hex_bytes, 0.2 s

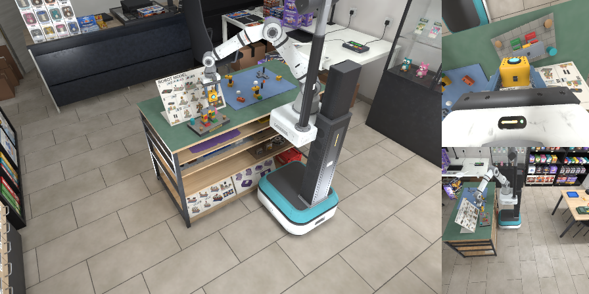R -93 910 1554, 1 100 1, -92 1 -40, 55. Base. Camera 1120, -3 65 76, 100 4 0

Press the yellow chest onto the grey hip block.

85895C85C7E18125D895B800800800
